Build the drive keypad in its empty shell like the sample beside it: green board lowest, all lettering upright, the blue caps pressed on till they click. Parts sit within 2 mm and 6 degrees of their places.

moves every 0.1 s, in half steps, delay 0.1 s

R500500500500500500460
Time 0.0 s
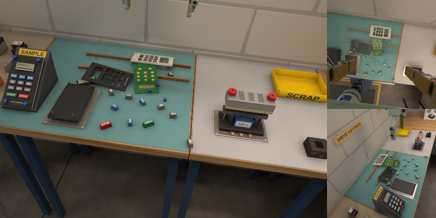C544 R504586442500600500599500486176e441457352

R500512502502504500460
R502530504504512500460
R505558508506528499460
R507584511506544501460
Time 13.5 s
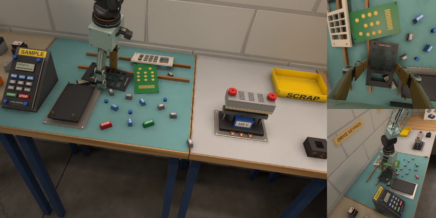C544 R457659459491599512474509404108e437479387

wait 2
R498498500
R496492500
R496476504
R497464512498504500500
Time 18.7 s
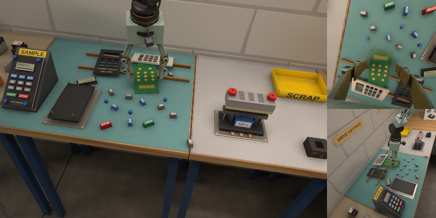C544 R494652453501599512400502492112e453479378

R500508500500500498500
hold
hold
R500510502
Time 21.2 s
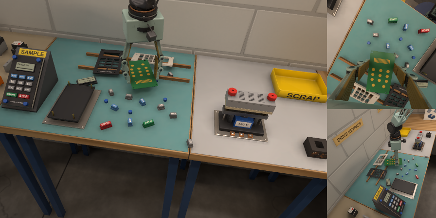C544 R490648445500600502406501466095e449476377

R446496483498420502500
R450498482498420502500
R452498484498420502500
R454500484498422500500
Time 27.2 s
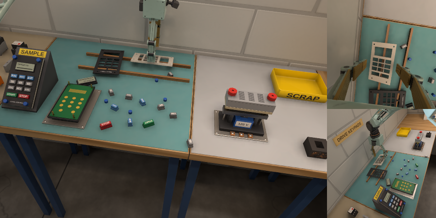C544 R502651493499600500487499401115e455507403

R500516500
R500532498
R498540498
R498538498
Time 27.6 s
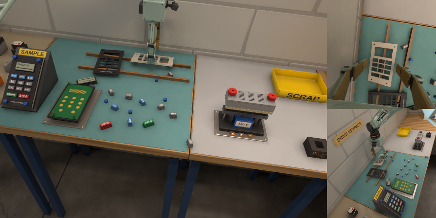C544 R502654493500600500488500401115e455509404

R500532500
R502522500500500500480
R500510500
hold
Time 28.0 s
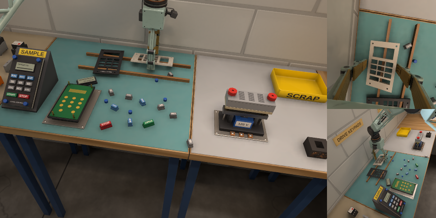C544 R502661493500600500488500401115e456512406

hold
hold
hold
R500498500
R500482500
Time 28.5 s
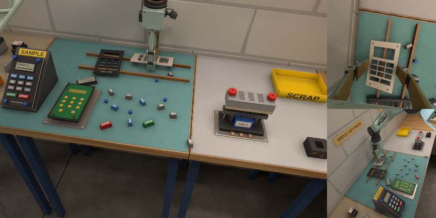C544 R502662493500600500488500401101e456512406

R500464500500496500500
R497452494500472502500
R493456487501444506500
R490468481503430508500
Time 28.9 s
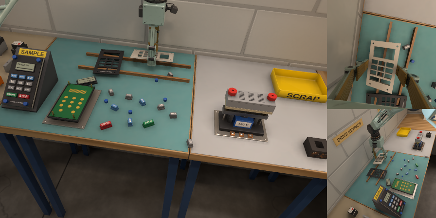C544 R501655493500600500496500400101e455508404

R488478477503426506500
R486492473503424506500
R488496473502424504500
R488500473504424504500
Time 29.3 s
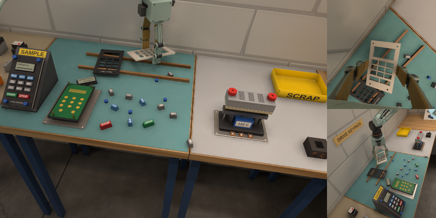C544 R499650488496600501550503413101e455502399

R486506473505424506500
R488514475505426506500
R490520479505430506500
R493528487505442506500
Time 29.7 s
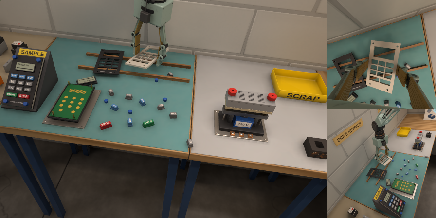C544 R496652482492600502588508454101e456499396

R495530490504456504500
R498526496502476502500
R498516498
R500512500
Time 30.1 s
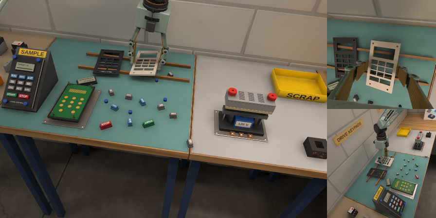C544 R495658480489599502598511486101e458502397

R500510500500500500517
R500506500
R500502500
hold
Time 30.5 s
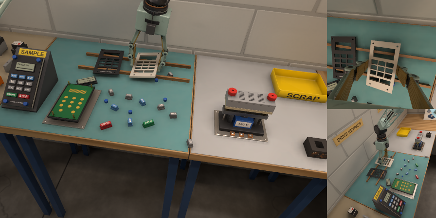C544 R495660480489599501598512487104e458503398

hold
hold
R500498500
R500488500499500494500
R500476500499500488500
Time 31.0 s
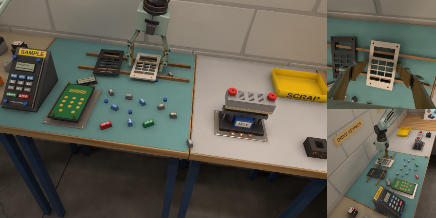C544 R495660480489599501598511486119e458503398

R498468500499500484500
R500474500497500484500
R500484500497500490500
hold
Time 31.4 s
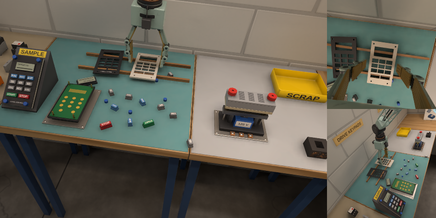C544 R495654480498600501599502486119e452498397

R500500500
hold
hold
hold
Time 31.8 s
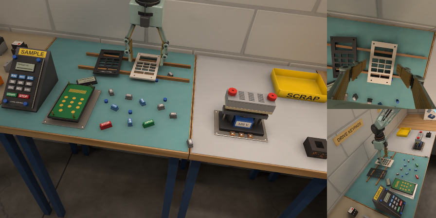C544 R495653480500600500599500486119e451497397

R500512500
R502524500
R502528500
R500518500500500500480
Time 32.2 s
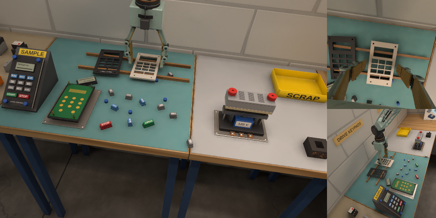C544 R495657480500600500599500486119e452499398

R500508500
hold
R500500500
hold
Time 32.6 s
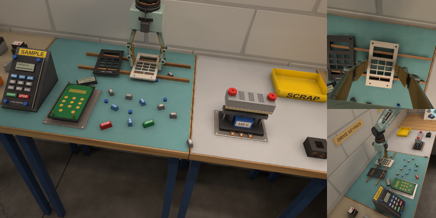C544 R495659480500600500599500486104e453500399

hold
R500496500
R500478500
R493458495
R474442476
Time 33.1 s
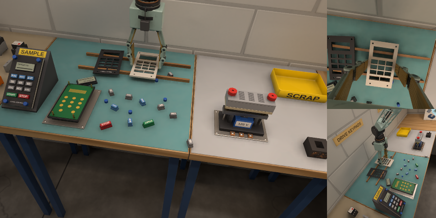C544 R495656480500600500599500486104e452499398

R452442454
R432458434
R421480423498500500500
R414496417
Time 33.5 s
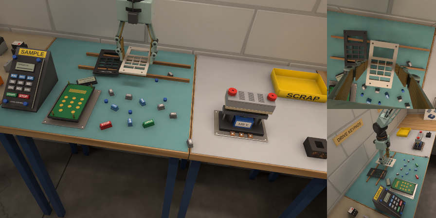C544 R486646471501600501599499486104e445485389

R412498415
R412500417
R412500417
R412500415
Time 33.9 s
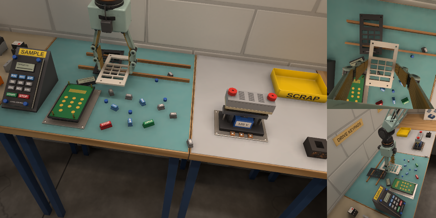C544 R464646451502600502599499486104e434473380

R414500415
R414500417
R414502419
R417506421
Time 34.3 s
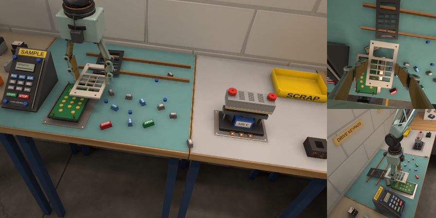C544 R446646434502600502599499486104e424463372

R423510429
R445514449
R467518469
R487516485
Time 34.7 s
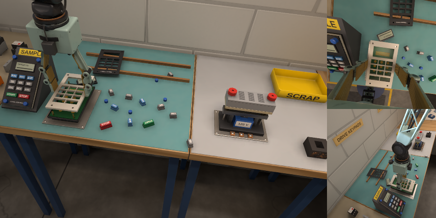C544 R432647421502600502599498486104e416458367

hold
hold
hold
R500508502
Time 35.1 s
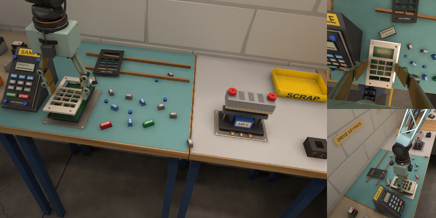C544 R431649419500600500599500486104e416459368

R500516502500502500500
R500520502
R500518500
R500526500
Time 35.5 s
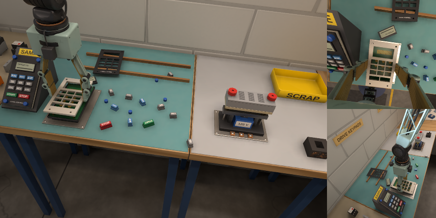C544 R431651419500600500599500486105e416460370

R500528500
R500520498
hold
hold
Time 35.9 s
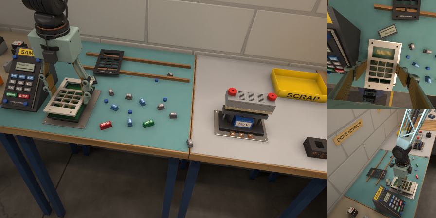C544 R431654420500600500599500485104e417462372

R500496500
R500484500
R500474500
R500474500
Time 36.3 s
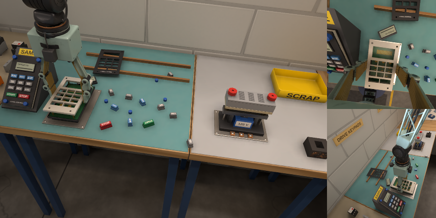C544 R431653420500600500599500485104e417461371

R500484500
hold
hold
hold
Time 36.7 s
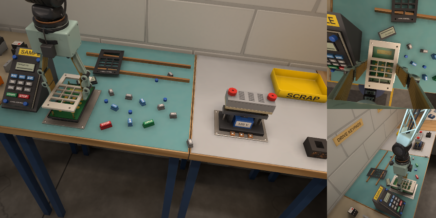C544 R431649419500600500599500485104e416459368

R500504500
R500508500
R500512500
R500510500
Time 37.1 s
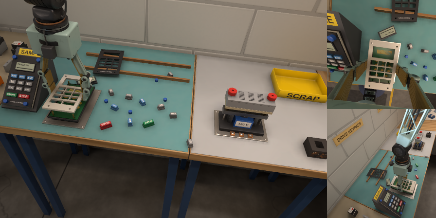C544 R431650419500600500599500485104e416460369

R500510500
R500510500
R500512500
R500512500
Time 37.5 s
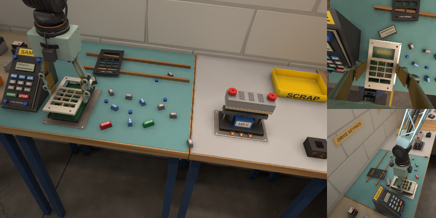C544 R431653419500600500599500485104e417461371

R500512500
R500508500
R500500500
hold
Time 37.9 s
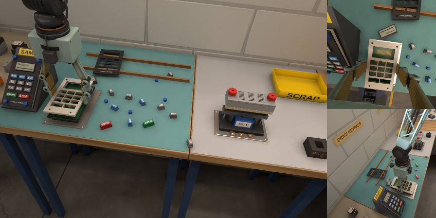C544 R431654419500600500599500485104e417462373

hold
hold
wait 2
R500488500
R500478500
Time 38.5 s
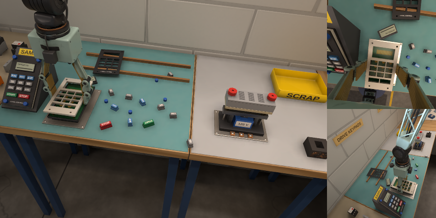C544 R431654419500600500599500485104e417462373

R500474498
R500480500
R500488500
hold
